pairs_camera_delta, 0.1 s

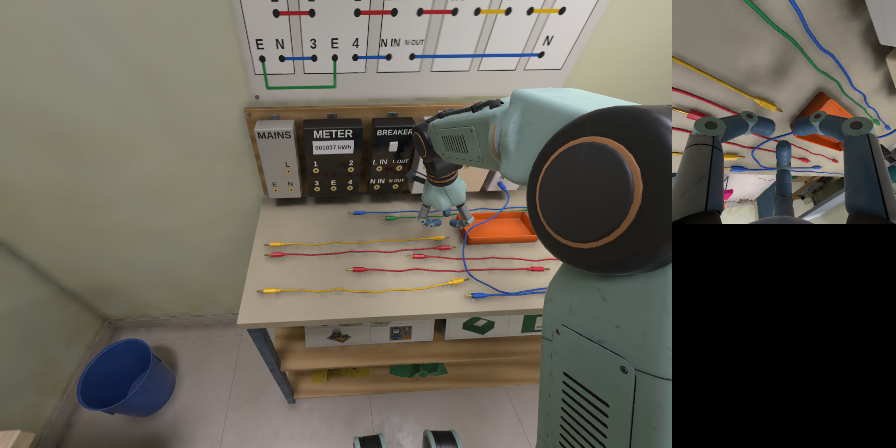R 273 -6 668, 35 61 71, 92 -37 -13, 22, tips 0 -19 132, 16 9 133, -17 9 133. Base. Camera 535, 0 -70 -72

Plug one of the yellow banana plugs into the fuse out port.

position x=-13 y=+6 z=-2 rotation rx=-0.3 ry=+3.6 rz=+4.8 thumb thumb_x=+0 thumb_y=+0 thumb_z=+0 index index_x=+0 index_y=+0 index_z=+0 middle middle_x=+0 middle_y=+0 middle_z=+0
